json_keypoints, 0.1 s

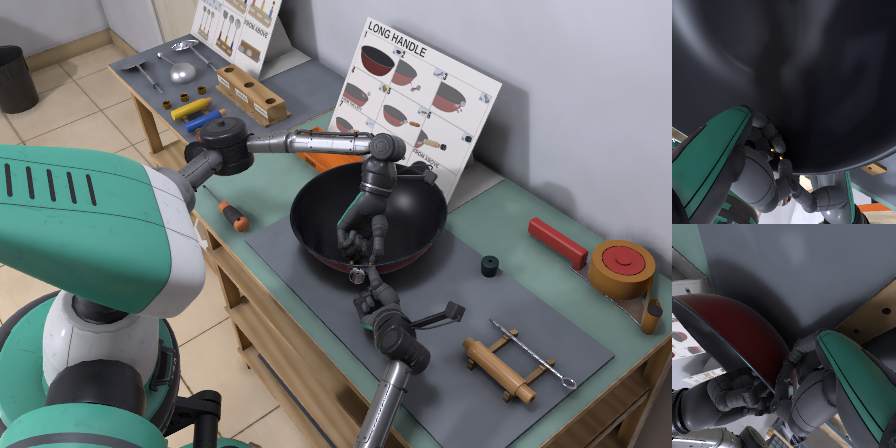R 485 219 84, -31 91 28, 14 33 -93, 0, tips 19 36 107, 20 55 108, 6 45 63, -10 43 56, -22 42 50. L 486 220 86, -11 -92 -38, 48 -38 79, 2, tips 18 -34 106, 18 -60 108, 6 -43 74, -10 -40 66, -22 -39 60. Base. Camera 425 -585 952, 1 73 -68, 99 -9 -8
{"right": {"points": [521.9, 109.6, 50.8, 483.6, 215.5, 93.4, 486.5, 222.2, 74.7], "thumb": [19.1, 36.0, 106.7], "index": [20.0, 54.6, 108.4], "middle": [6.3, 45.4, 63.0], "ring": [-10.3, 43.5, 55.7], "little": [-22.2, 42.3, 50.5]}, "left": {"points": [499.4, 330.0, 130.6, 491.1, 215.4, 94.3, 480.5, 223.8, 76.9], "thumb": [17.6, -34.4, 106.2], "index": [18.1, -59.5, 108.0], "middle": [6.2, -43.3, 73.9], "ring": [-10.2, -40.5, 65.7], "little": [-21.8, -38.9, 59.7]}, "base": [0.0, 0.0, 0.000]}

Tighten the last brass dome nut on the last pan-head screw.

{"right": {"points": [521.8, 109.7, 51.3, 483.5, 215.6, 93.8, 486.3, 222.3, 75.0], "thumb": [20.3, 44.8, 101.9], "index": [20.7, 46.5, 104.1], "middle": [6.3, 45.4, 62.9], "ring": [-10.4, 43.6, 55.5], "little": [-21.7, 42.3, 50.4]}, "left": {"points": [499.1, 329.8, 131.0, 490.3, 215.6, 93.9, 480.7, 223.2, 78.1], "thumb": [17.1, -38.4, 106.2], "index": [18.7, -54.6, 107.9], "middle": [6.3, -43.7, 73.9], "ring": [-10.2, -39.9, 65.7], "little": [-21.5, -39.0, 59.3]}}
